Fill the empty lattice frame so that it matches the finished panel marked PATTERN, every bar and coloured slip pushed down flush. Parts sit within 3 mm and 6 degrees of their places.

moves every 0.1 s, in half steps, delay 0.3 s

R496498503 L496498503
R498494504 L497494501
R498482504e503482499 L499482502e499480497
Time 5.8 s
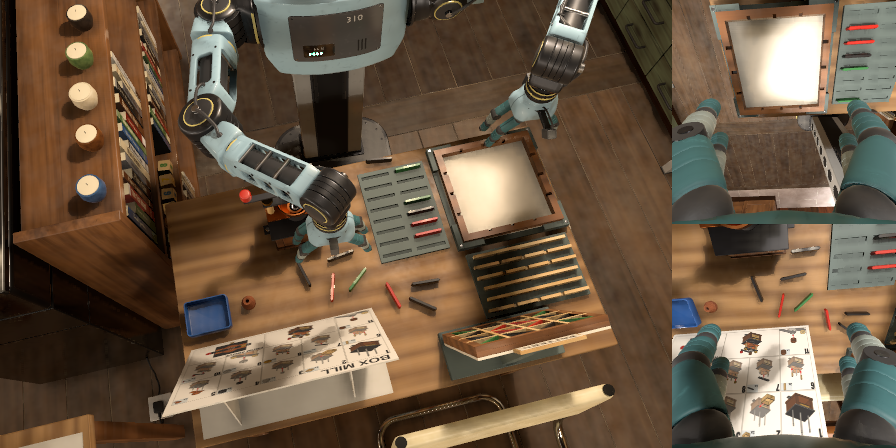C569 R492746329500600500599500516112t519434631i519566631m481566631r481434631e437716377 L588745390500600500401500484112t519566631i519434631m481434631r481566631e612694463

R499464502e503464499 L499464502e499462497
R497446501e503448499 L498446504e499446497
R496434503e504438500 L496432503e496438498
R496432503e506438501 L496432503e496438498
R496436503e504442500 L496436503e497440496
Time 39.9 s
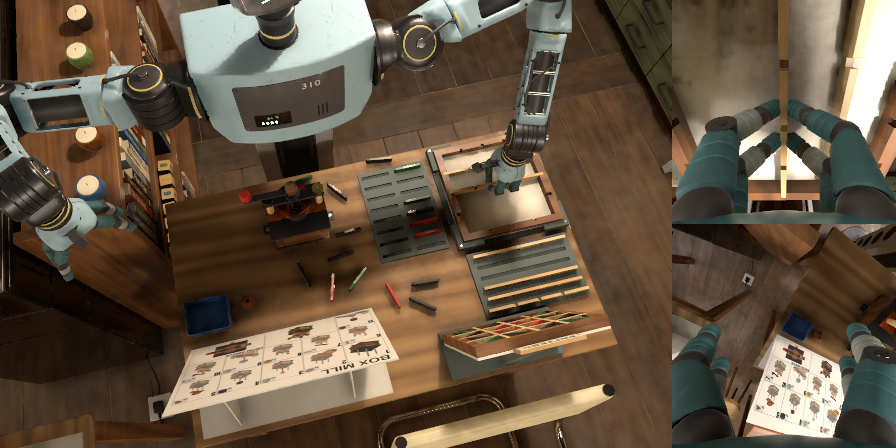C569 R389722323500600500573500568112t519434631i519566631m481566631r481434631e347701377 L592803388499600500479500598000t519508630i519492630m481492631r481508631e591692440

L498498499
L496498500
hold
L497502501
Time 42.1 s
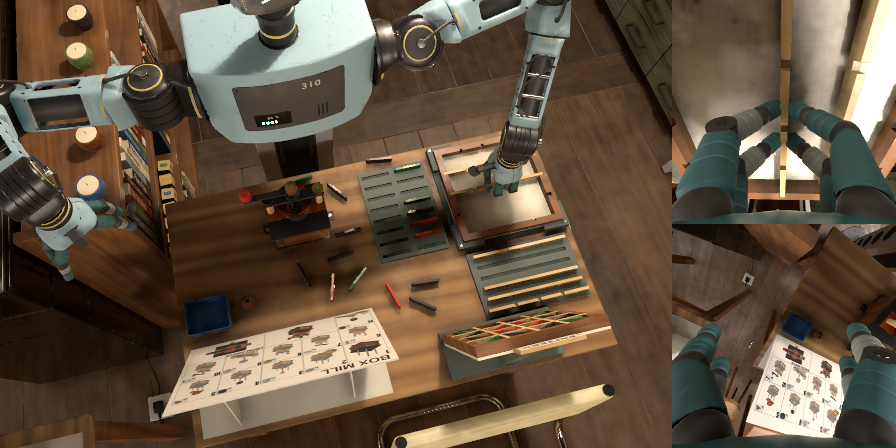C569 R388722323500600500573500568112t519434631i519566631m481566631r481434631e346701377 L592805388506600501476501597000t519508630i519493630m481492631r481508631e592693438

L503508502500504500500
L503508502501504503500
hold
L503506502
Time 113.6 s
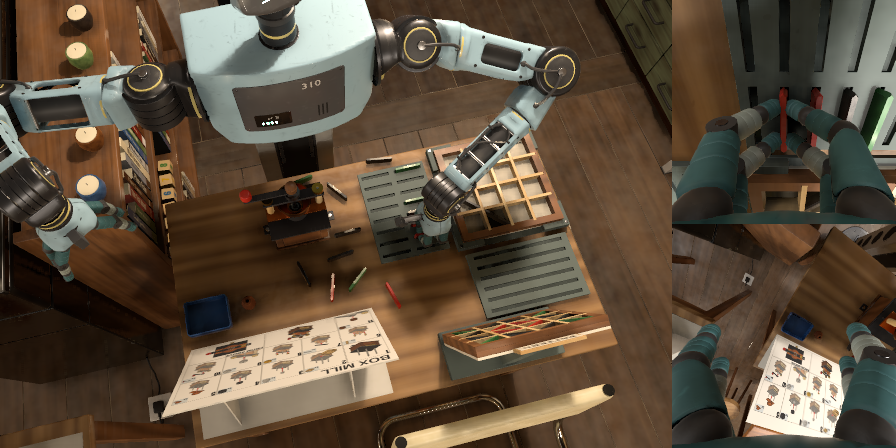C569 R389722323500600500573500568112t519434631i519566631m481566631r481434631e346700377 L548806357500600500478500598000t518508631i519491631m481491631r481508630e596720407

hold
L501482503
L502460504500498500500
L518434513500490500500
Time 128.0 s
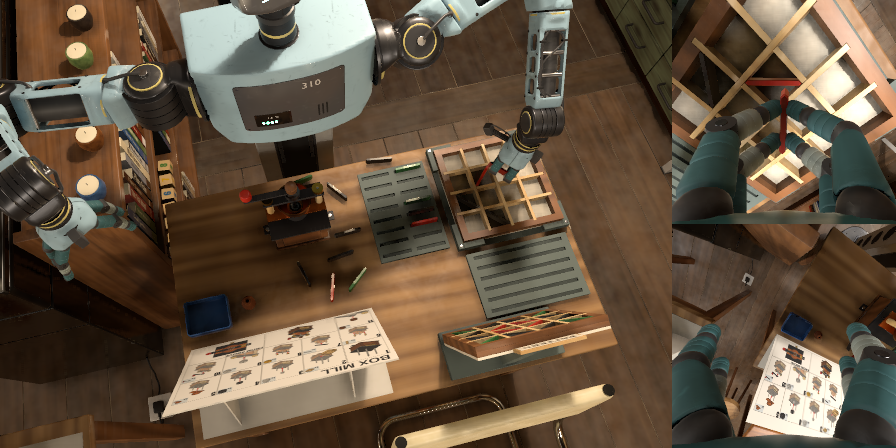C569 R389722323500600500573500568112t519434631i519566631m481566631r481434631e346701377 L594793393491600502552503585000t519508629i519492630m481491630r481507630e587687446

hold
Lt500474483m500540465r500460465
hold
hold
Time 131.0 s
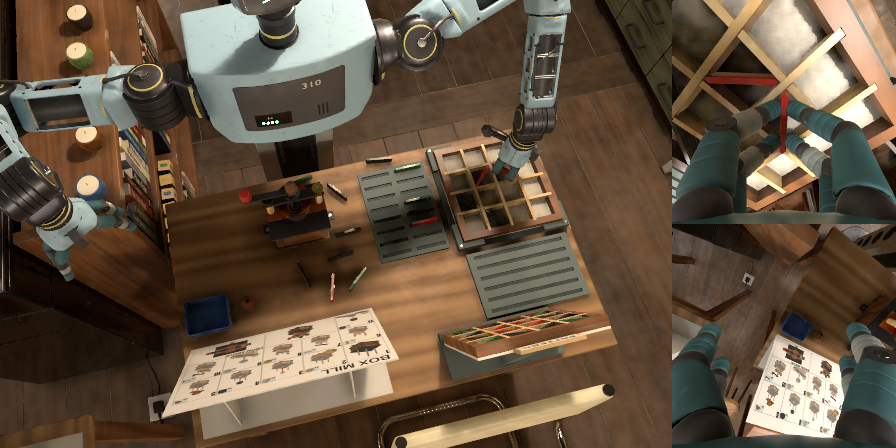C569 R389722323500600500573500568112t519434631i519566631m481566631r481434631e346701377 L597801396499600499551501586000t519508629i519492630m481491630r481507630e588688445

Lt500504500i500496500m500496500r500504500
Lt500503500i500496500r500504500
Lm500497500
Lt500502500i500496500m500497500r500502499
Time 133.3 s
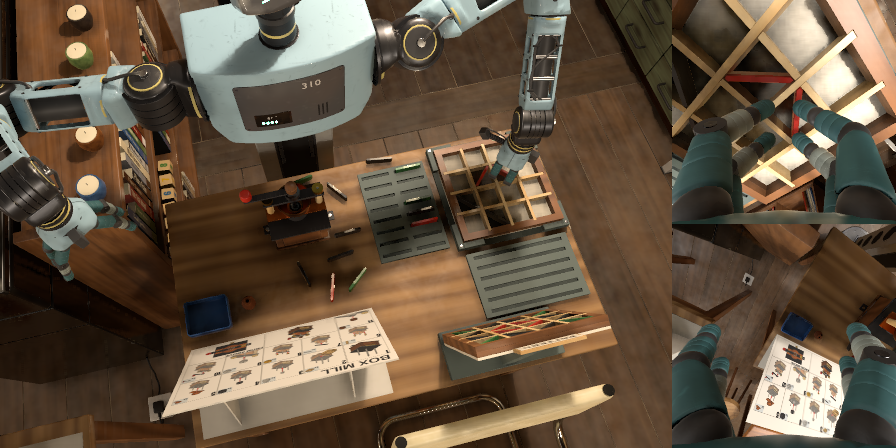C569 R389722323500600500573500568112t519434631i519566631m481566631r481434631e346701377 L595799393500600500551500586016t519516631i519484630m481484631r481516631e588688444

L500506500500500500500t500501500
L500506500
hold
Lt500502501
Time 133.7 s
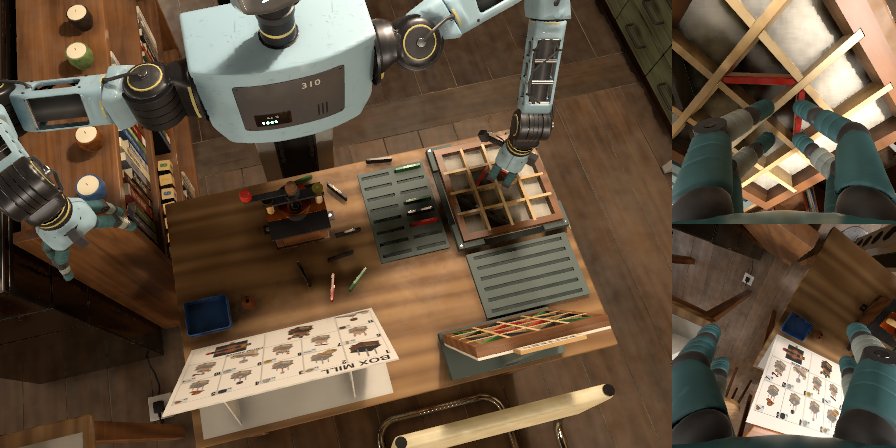C569 R388722323500600500573500568112t519434631i519566631m481566631r481434631e347701377 L595801393500600500551500586016t518516631i519483631m481484631r481517631e589689443

L498494499
L495478497
L474464481500494500500
L439456457500488500500
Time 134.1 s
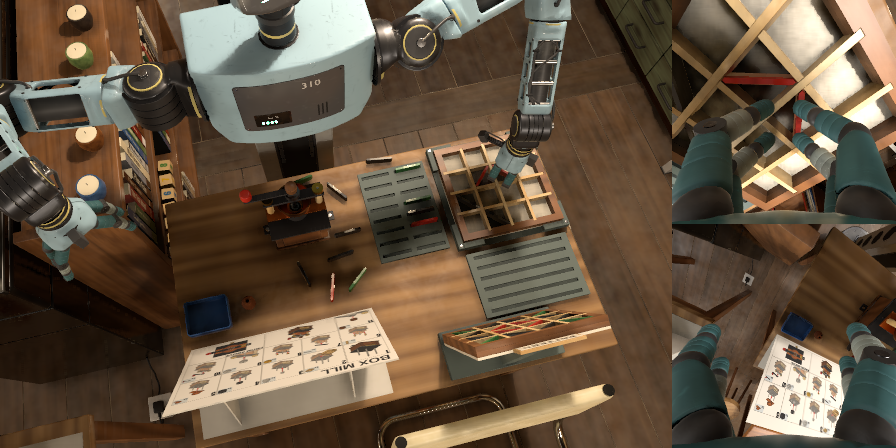C569 R389722323500600500573500568112t519434631i519566631m481566631r481434631e346701377 L595801393500600500551500586016t518516630i519483631m481483631r481517631e589689443

L403464432503480499500t500499500e517526480
L378478412503472499500e534554448
L365490402504466498500e547576421
L359496401504460498500
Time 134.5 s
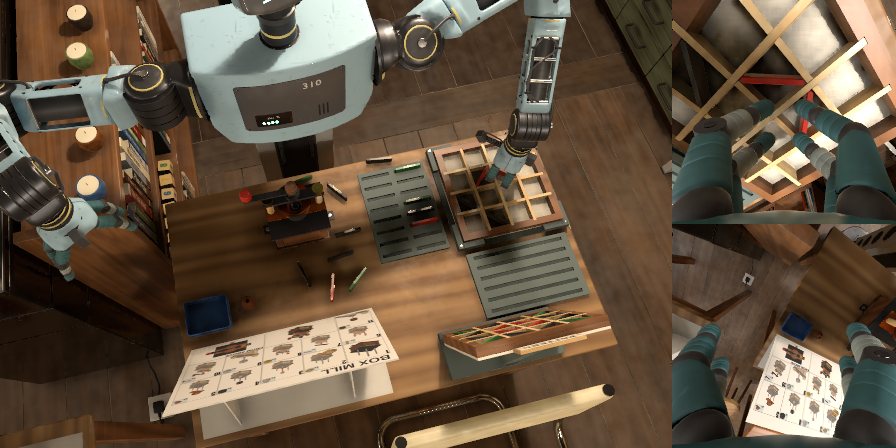C569 R389722323500600500573500568112t519434631i519566631m481566631r481434631e346701377 L589796388500600500547500588018t518517631i519483631m481483631r481517631e589689443

L352498408504458498500
L344498417503454499500
L336498433503452499500
L330498448503452499500
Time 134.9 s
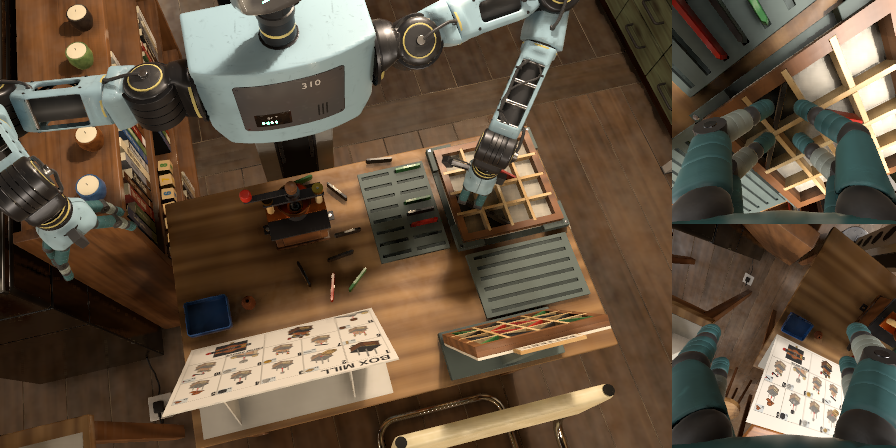C569 R389722323500600500573500568112t519434631i519566631m481566631r481434631e346701376 L570794375501600503532497595017t518516631i519483631m481483631r481517631e595698433

L326498465503454499500e465596341
L323498477503456502500e444592345
L324498484503460502500
L325502490503462502500
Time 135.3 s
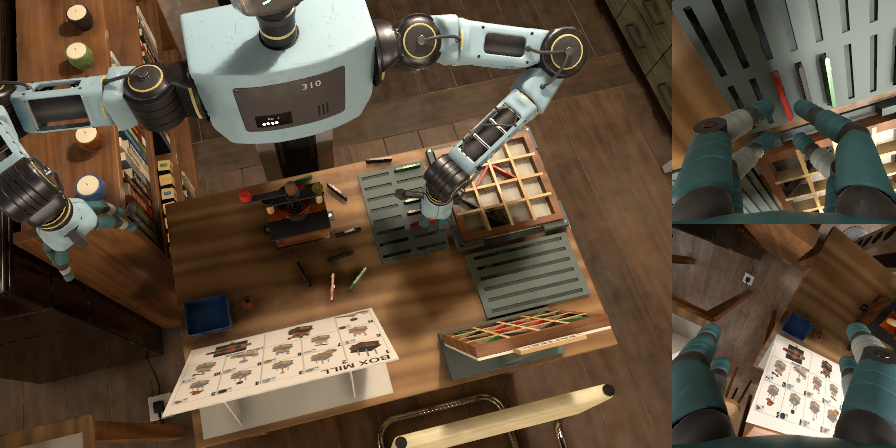C569 R389722323500600500573500568112t519434631i519566631m481566631r481434631e347701376 L545794362501600506507494600017t518516631i519483631m481483631r481517631e597715408

L343512494501470503500
L379528498501478503500
L422536501501486503500
L461530502
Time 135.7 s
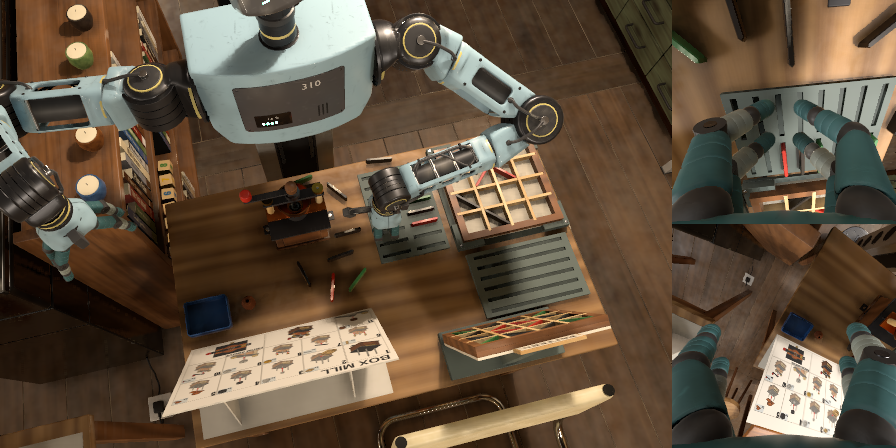C569 R389722323500600500573500568112t519434631i519566631m481566631r481434631e346701377 L513794358500600508481492598017t518516631i519483631m481483631r481517631e582734379

L486518503
hold
hold
hold
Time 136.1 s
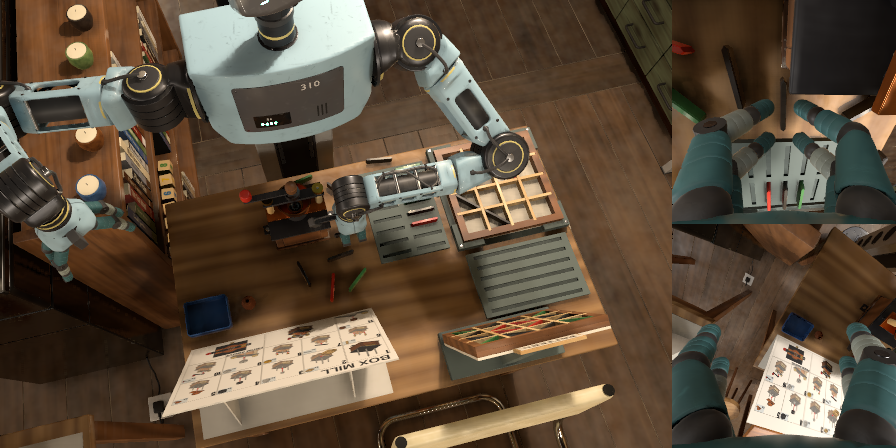C569 R388722323500600500573500568112t519434631i519566631m481566631r481434631e346701377 L500799358499600509473491596017t518516631i519483631m481483631r481517631e574740374

hold
hold
hold
hold
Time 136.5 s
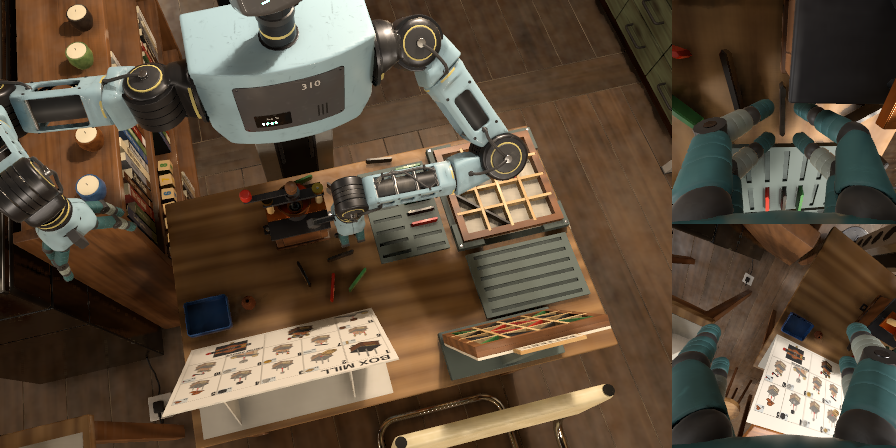C569 R388722323500600500573500568112t519434631i519566631m481566631r481434631e346701377 L499800358498600509473491596017t518516631i519483631m481483631r481517631e574740374

L503500502
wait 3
L502512504497502501500
L501526506497504501500
L503534507
L502534504500502500500
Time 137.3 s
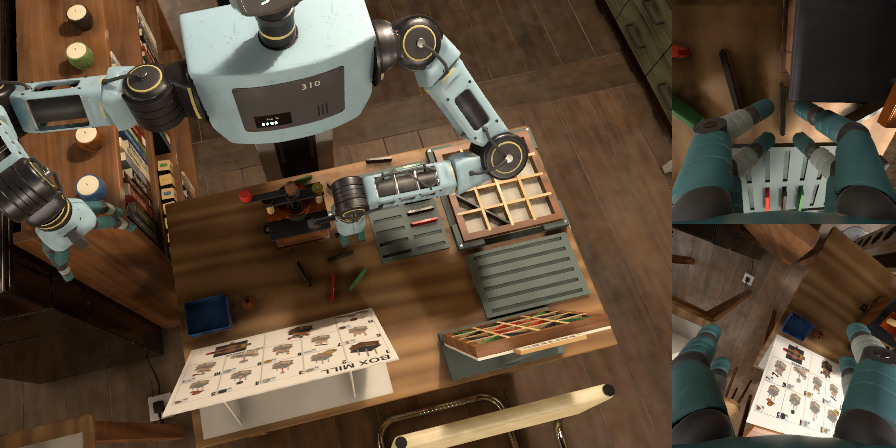C569 R388722323500600500573500568112t519434631i519566631m481566631r481434631e346701377 L500800358498600509473491596017t518516631i519483631m481483631r481517631e574740374

L501526503
L501520503
hold
hold
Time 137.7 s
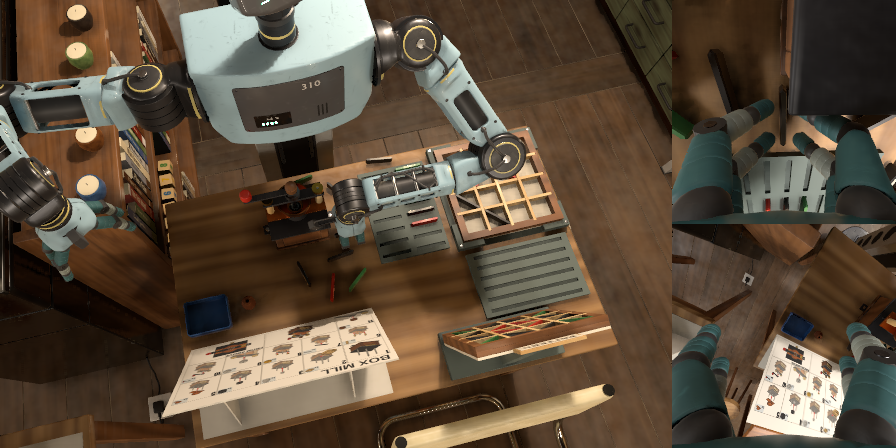C569 R388722323500600500573500568112t519434631i519566631m481566631r481434631e346701377 L500805358498600508475492596017t518516631i519483631m481483631r481517631e574742375

hold
L502500501t500494500i500504501m500505500r500495500
hold
Lt500494500i500504500m500505500
Lt500494500i500506500m500505500r500495500
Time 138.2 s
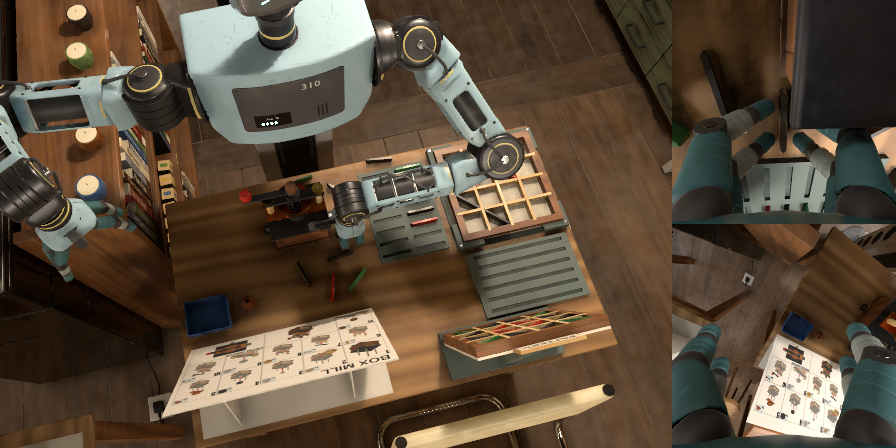C569 R388722323500600500573500568112t519434631i519566631m481566631r481434631e346701377 L500807358498600508475492596017t518516631i519483631m481483631r481517631e573742376

Lt500494500i500506500m500505500r500495500
Lt500496500i500503500m500505500r500495500
Lt500493497i500509496m500508497r500492497
Lt500482489i500527484m500526485r500475485
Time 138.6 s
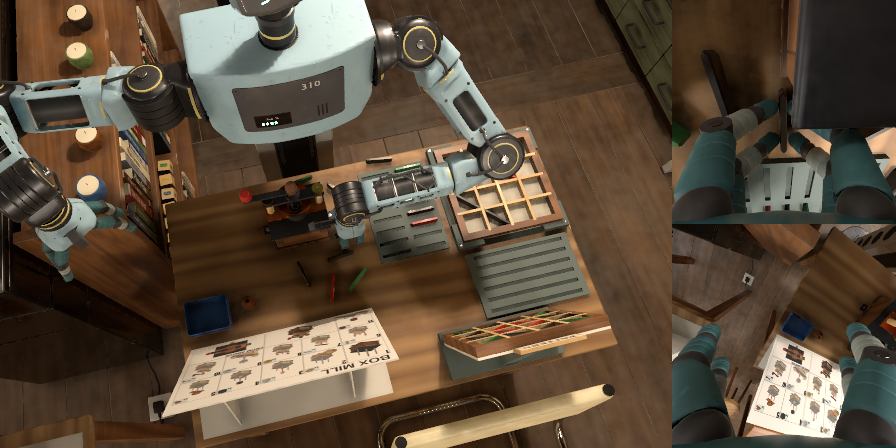C569 R388722323500600500573500568112t519434631i519566631m481566631r481434631e346701377 L500807358498600508475492596006t518510631i519488631m481489631r481512631e573742376

Lt500472480i500540468m500539469r500462470
Lt500470478i500544463m500542463r500459465
Lm500541464r500460466
Lr500461467
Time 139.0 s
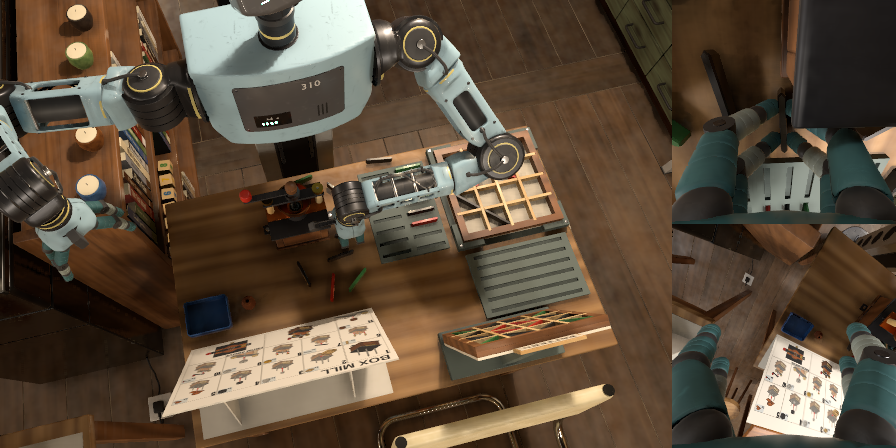C569 R388722323500600500573500568112t519434631i519566631m481566631r481434631e346701377 L500807358498600508475492596001t518506631i519489631m481491631r481508631e573742376

hold
Lt500472480
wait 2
L501482503
L505462503e508482491
L518438504500496500500
L541424507500492500500
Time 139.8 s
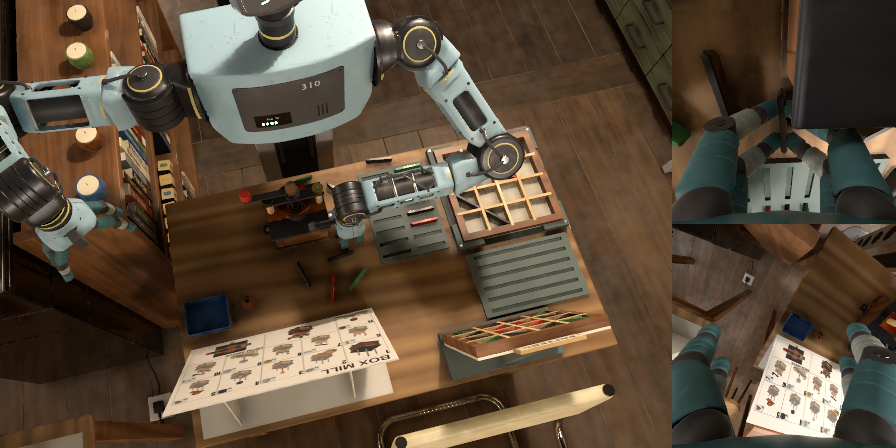C569 R388722323500600500573500568112t519434631i519566631m481566631r481434631e346701377 L500807358498600508475492596000t518506630i519490631m481492631r481508630e574742376

L581428510499486497500
L616444514498480496500
L645466517499476494500
L660482520499470494500
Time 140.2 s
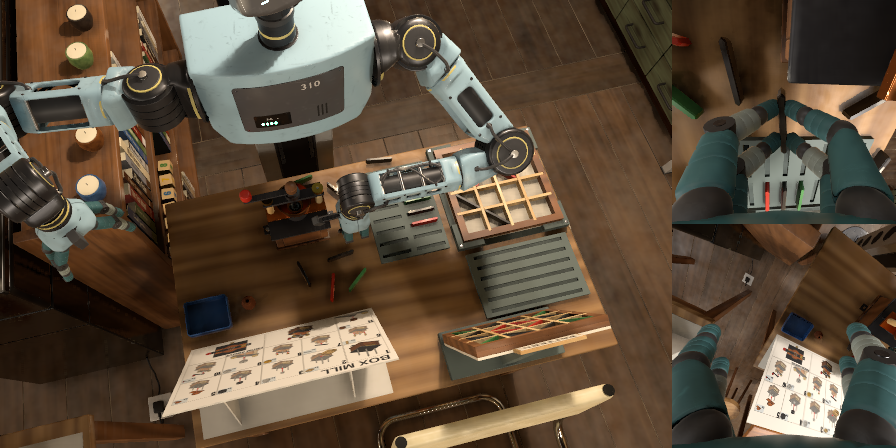C569 R388722322500600500573500568112t519434631i519566631m481566631r481434631e347701377 L505796359498600508471492595000t518506630i519490631m481492631r481508630e580736377

L667492519500466493500
L669496520498464492500
L669498520498464492500
L669498520498462492500
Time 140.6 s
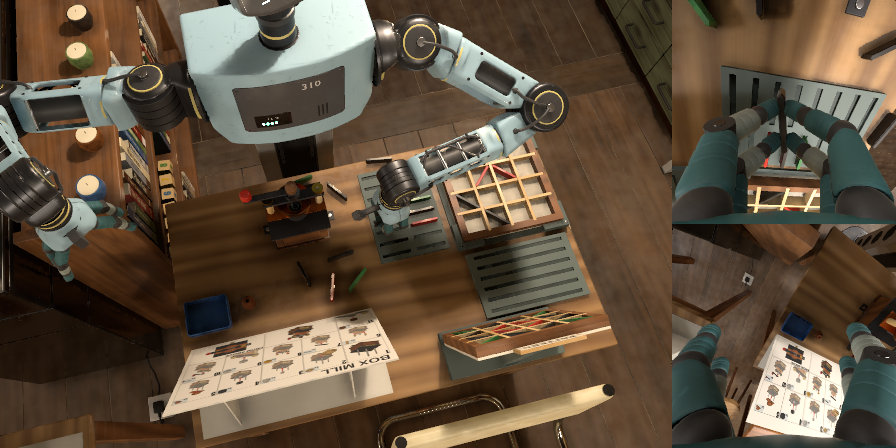C569 R389722323500600500573500568112t519434631i519566631m481566631r481434631e346701377 L530792361499600506457494590000t518506630i519490631m481492631r481508630e594723398

L670498519498462492500
L670500519499462490500
L670498519499464490500
L670498519501466491500
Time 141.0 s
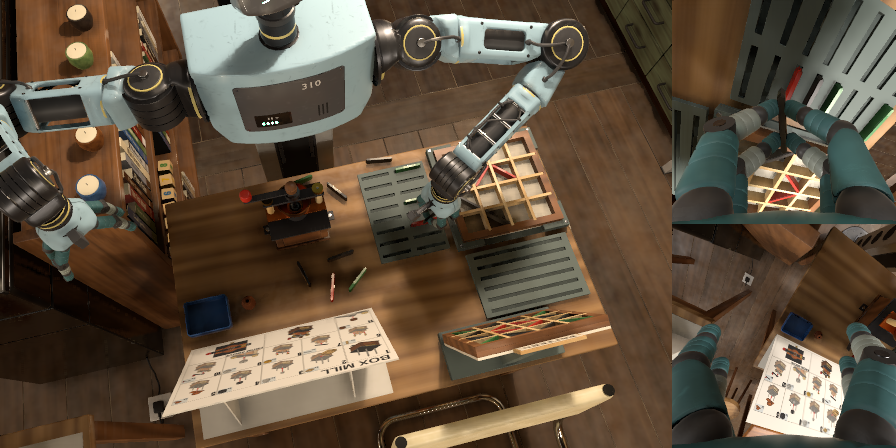C569 R389722323500600500573500568112t519434631i519566631m481566631r481434631e346701377 L554791364501600505441496580000t518506630i519490631m481492631r481508630e598711414

L667500519500470493500e489470545
L660506520500474493500
L629522517499480494500
L591534512500486496500
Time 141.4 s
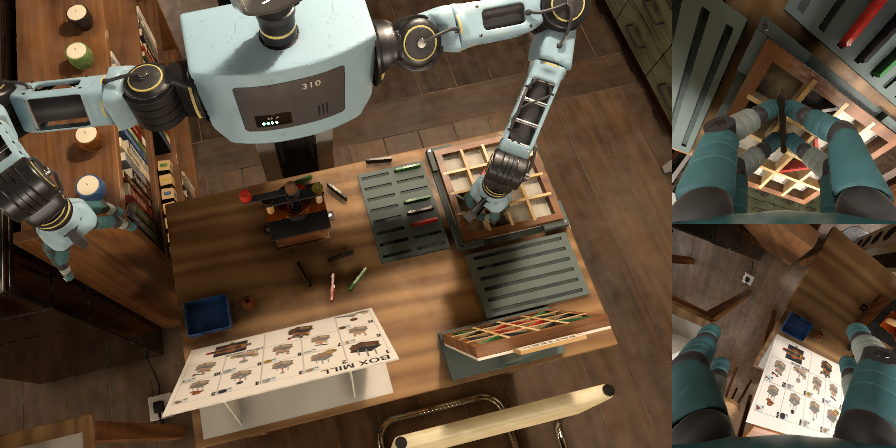C569 R389722323500600500573500568112t519434631i519566631m481566631r481434631e347701377 L581791367504600506426499567000t518506630i519490631m481492631r481508630e596701427

L551534508
L523524505
hold
L500504500498500499500
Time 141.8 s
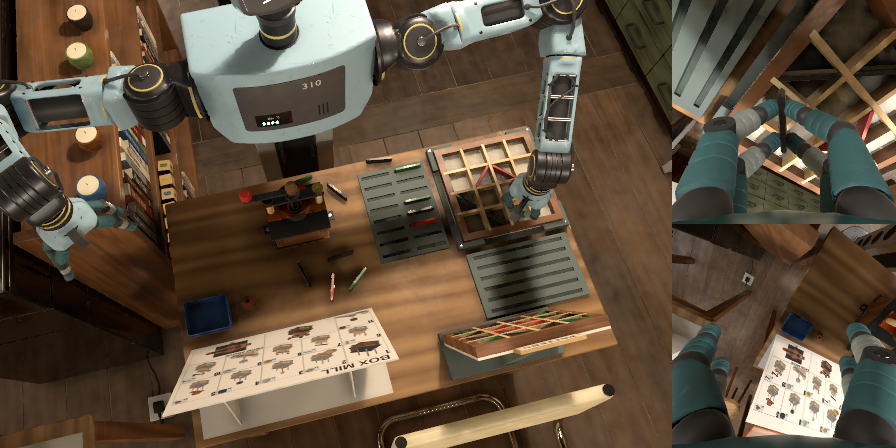C569 R389722323500600500573500568112t519434631i519566631m481566631r481434631e347701376 L602795369505600507419500558000t518506630i519490631m481492631r481508630e596699430

hold
hold
Lt500473481m500541463
hold
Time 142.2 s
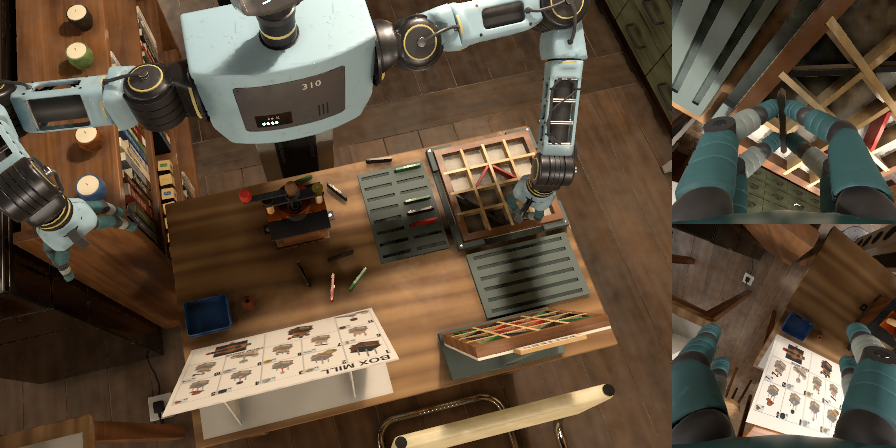C569 R389722323500600500573500568112t519434631i519566631m481566631r481434631e347701376 L604797369505600507418501557000t518506630i519490631m481492631r481508630e596700429

hold
hold
L496498502
hold
L497498501
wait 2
L499502502
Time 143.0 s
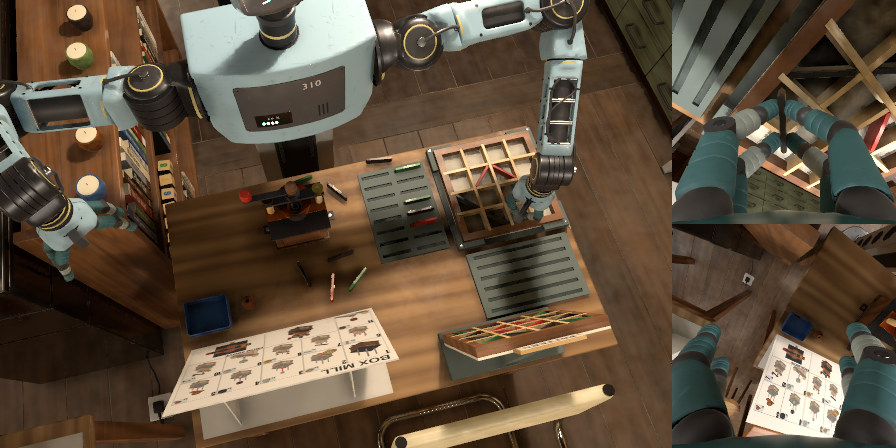C569 R389722323500600500573500568112t519434631i519566631m481566631r481434631e347701376 L603797369506600506418501558000t518506630i519490631m481492631r481508630e596700429

L499506502502498501500
L499510502
L499512502
L498510499
L497508498
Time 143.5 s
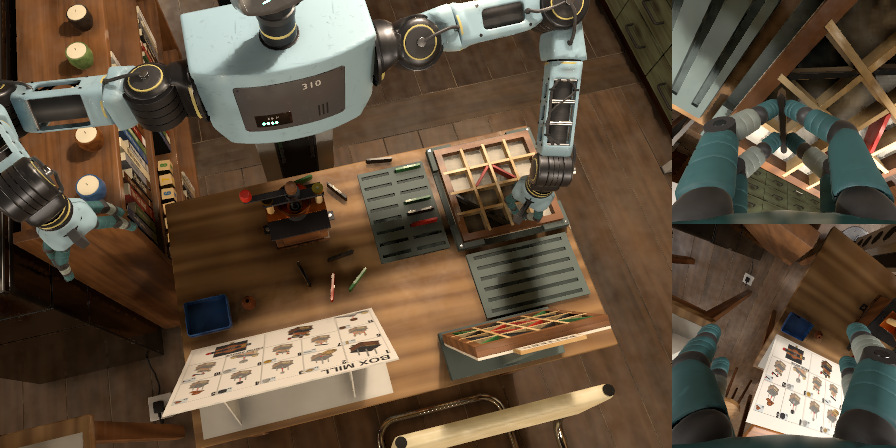C569 R389722323500600500573500568112t519434631i519566631m481566631r481434631e347701376 L603798369505600507418500557000t518506630i519490631m481492631r481508630e596700429

L497504498497498501500
L498504499493498503500t500473482i500543462
L501504503490500505500
L501504503489500507500
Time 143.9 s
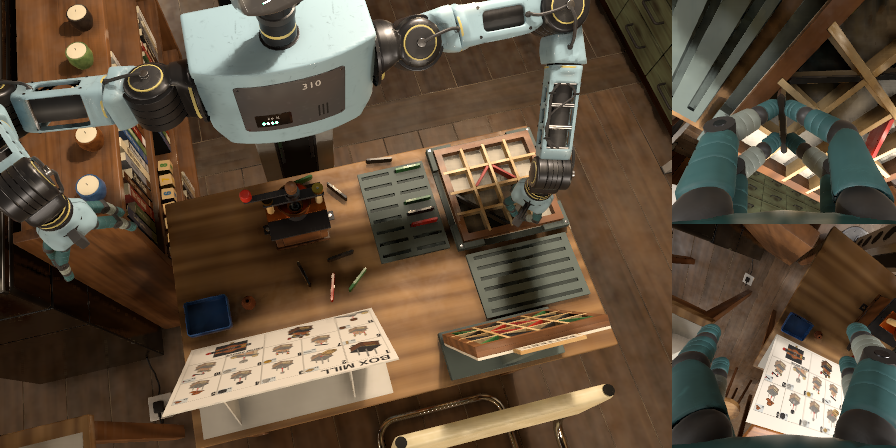C569 R389722323500600500573500568112t519434631i519566631m481566631r481434631e347701376 L603800369505600507418500557000t518506630i519490631m481492631r481508630e596701428

L501504506491500506500
L501504506492500505500
L500504504
hold
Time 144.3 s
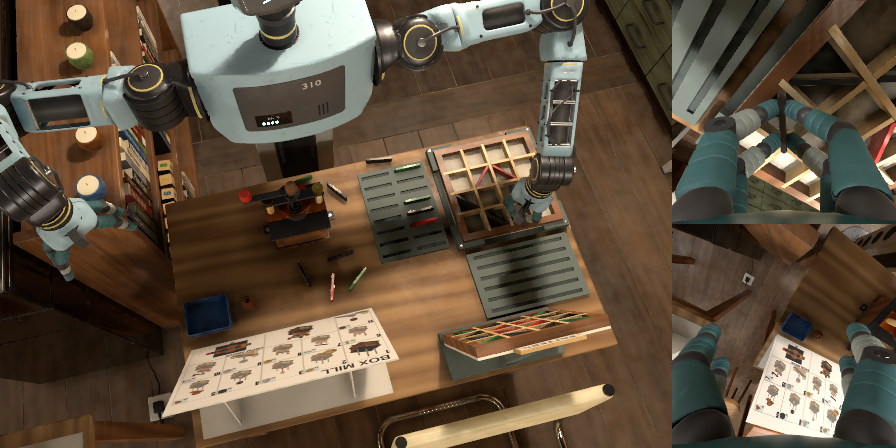C569 R389722323500600500573500568112t519434631i519566631m481566631r481434631e347701376 L603800369502600502417500556000t518506630i519490631m481492631r481508630e596701429

hold
hold
Lt500479487i500536474m500534474r500468477
Lt500492497i500514494m500513494r500488495
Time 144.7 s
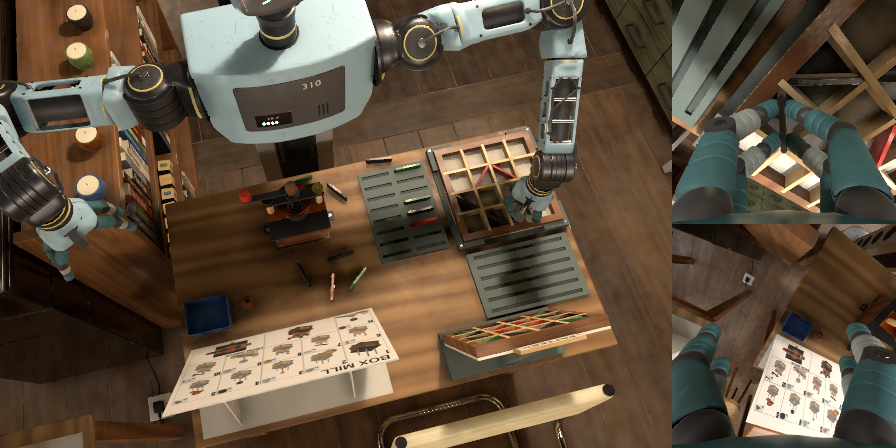C569 R389722323500600500573500568112t519434631i519566631m481566631r481434631e347701376 L603801369500600500417501556000t518506630i519490631m481492631r481508630e596700430

Lt500501500i500499500m500499500r500501500
Lt500503500i500497500m500497500r500503500
Lt500505500i500495500m500495500r500505500
Lt500508500i500493500m500494500r500508500
Lt500509500i500492500m500493500r500509501
Lt500509500i500491500m500493500r500510501
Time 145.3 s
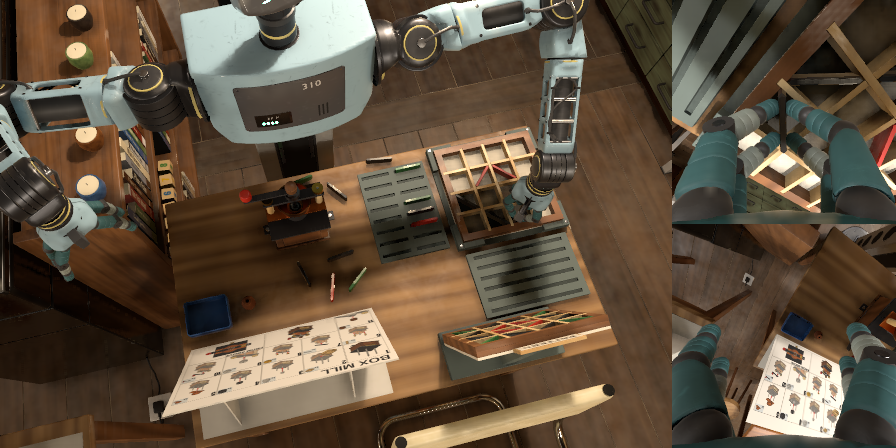C569 R389722323500600500573500568112t519434631i519566631m481566631r481434631e347701376 L603801369501600500417501556004t518509631i519488631m481489631r481510630e596700430

Lt500507500i500493500m500494500r500508500
Lt500501500i500498500m500495500r500506500
Lt500498501i500501501r500504501
Lt500497501i500502501m500498501
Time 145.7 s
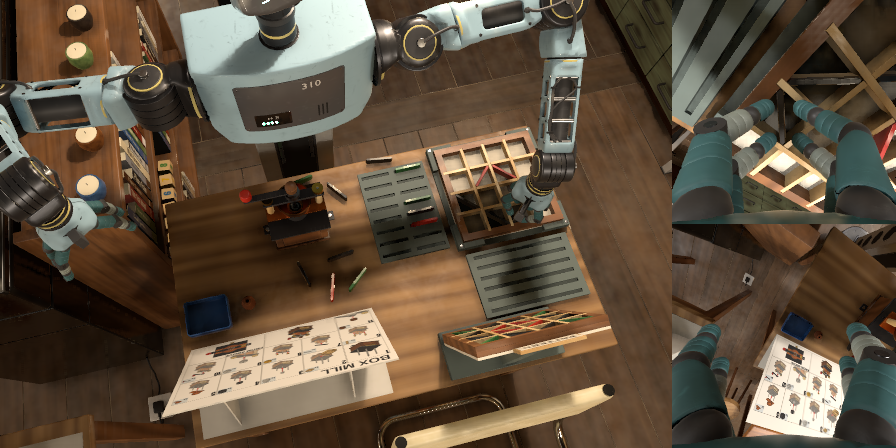C569 R389722323500600500573500568112t519434631i519566631m481566631r481434631e347701376 L603801369501600500417501556019t518517630i519482631m481484631r481517630e596700430

Lt500497501i500503501m500501501r500500502
Li500503500m500503500r500497500
Lt500498500m500504500r500496500
L502496501r500496500
L499484502r500496500
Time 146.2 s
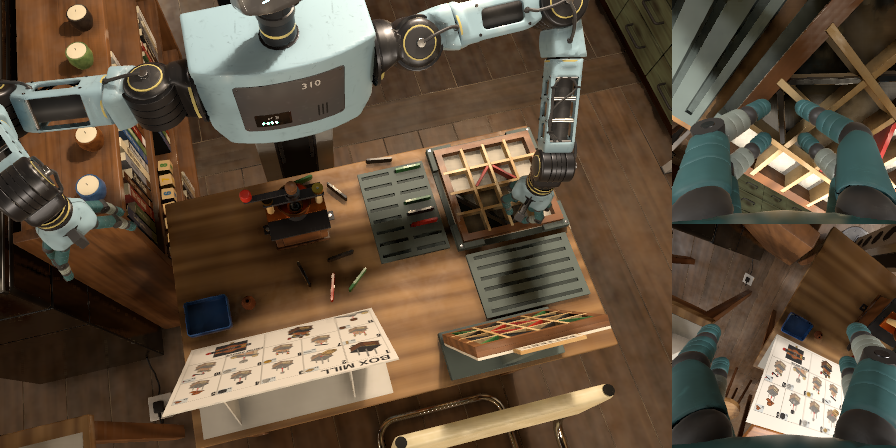C569 R389722323500600500573500568112t519434631i519566631m481566631r481434631e347701376 L603801369500600499417501556021t518517631i519480631m481480631r481522631e596700430

L494478506500500500500i500501500r500497500
L483482513t500501500
L477496514
L483512513
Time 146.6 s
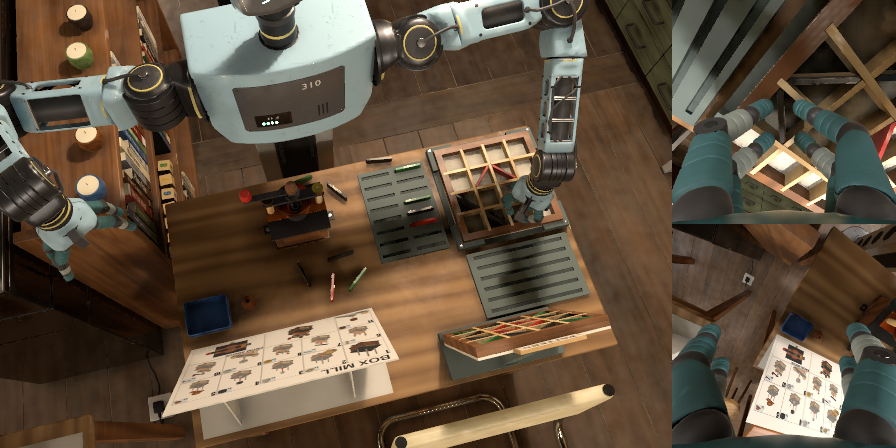C569 R389722323500600500573500568112t519434631i519566631m481566631r481434631e347701376 L603800369500600500417500556017t518515631i519482631m481483631r481518631e595699431

L490520508
L496520502
L499514502
hold
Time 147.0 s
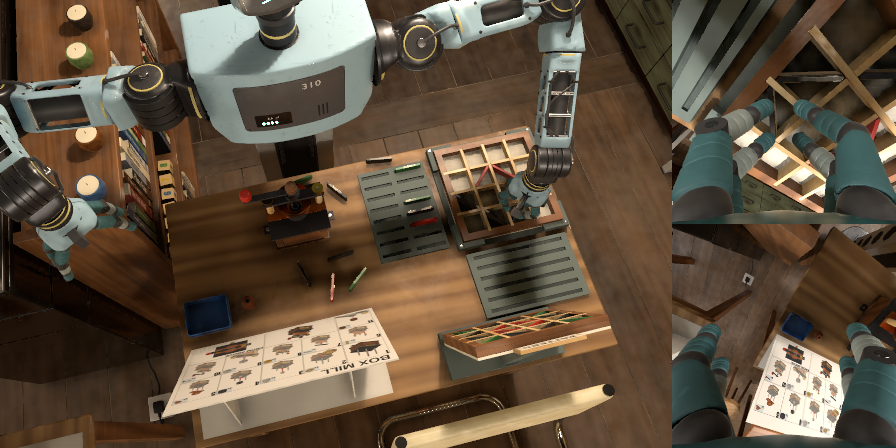C569 R389722323500600500573500568112t519434631i519566631m481566631r481434631e347701376 L600799371501600500417501556017t518516631i519483631m481483631r481516631e595698432

hold
hold
hold
L496488500m500499500
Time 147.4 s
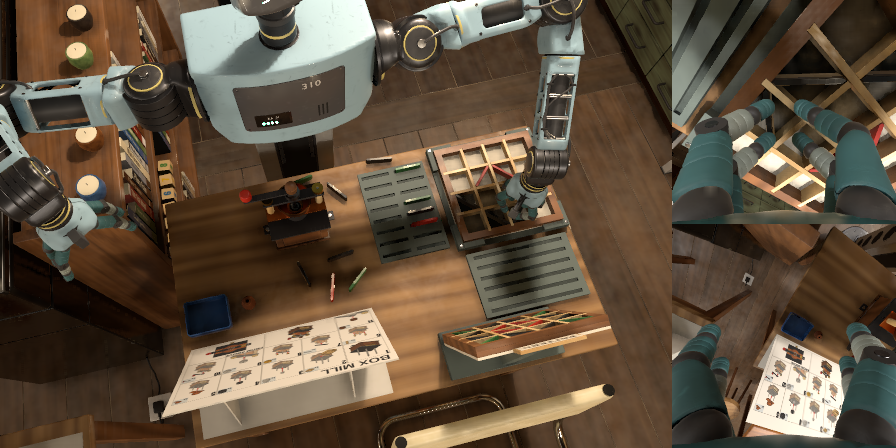C569 R389722323500600500573500568112t519434631i519566631m481566631r481434631e347701376 L600801371501600499417501556017t518516631i519484631m481484631r481516631e595699431

L486470496
L453458480
L413456465
L375470448
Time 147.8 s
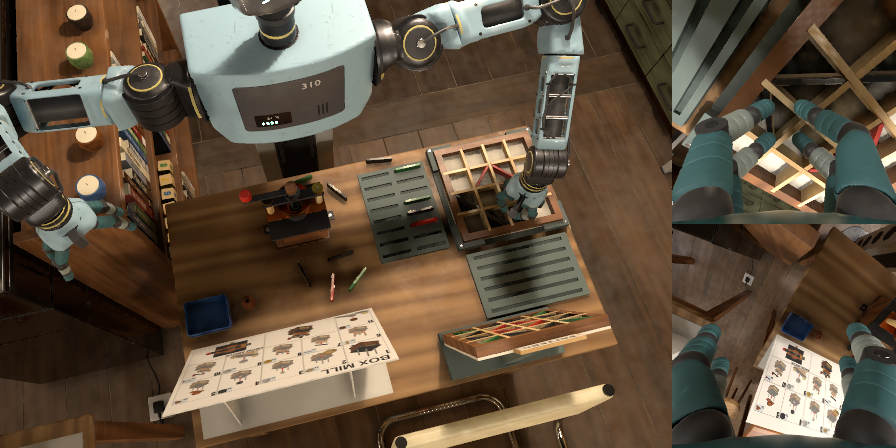C569 R389722323500600500573500568112t519434631i519566631m481566631r481434631e347701376 L599800371501600500417501556017t518516631i519483631m481484631r481516631e595698432

L353482437500502500500
L344494433
L340498431
L339498433499502502500e504576384
